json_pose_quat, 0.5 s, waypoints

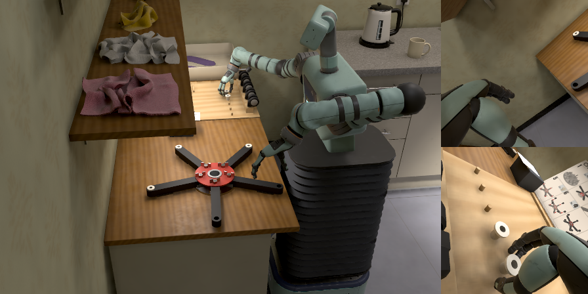R 359 -659 26, 0 -1 -100, 82 58 -1, 39, tips 13 14 104, 20 65 105, 5 65 105. L 360 468 312, 0 0 -100, -98 -18 0, 81, tips 13 10 103, 18 -89 104, 3 -90 105. Base. Camera 624 1595 1123, -9 -84 -54, -99 10 0
{"right": {"position": [0.359, -0.659, 0.026], "rotation": [0.002, 0.460, 0.888, -0.004], "gripper": 0.039, "thumb": [0.013, 0.014, 0.104], "index": [0.020, 0.065, 0.105], "middle": [0.005, 0.065, 0.105]}, "left": {"position": [0.360, 0.468, 0.312], "rotation": [0.000, 0.767, -0.641, -0.002], "gripper": 0.081, "thumb": [0.013, 0.010, 0.103], "index": [0.018, -0.089, 0.104], "middle": [0.003, -0.090, 0.105]}, "base": [0.000, 0.000, 0.000]}

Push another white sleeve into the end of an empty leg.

{"right": {"rotation": [0.000, 0.460, 0.888, 0.000], "gripper": 0.022, "thumb": [0.013, 0.021, 0.104], "index": [0.020, 0.055, 0.105], "middle": [0.005, 0.055, 0.105]}, "left": {"position": [0.360, 0.469, 0.311], "rotation": [0.002, 0.765, -0.644, 0.003], "middle": [0.003, -0.089, 0.105]}}
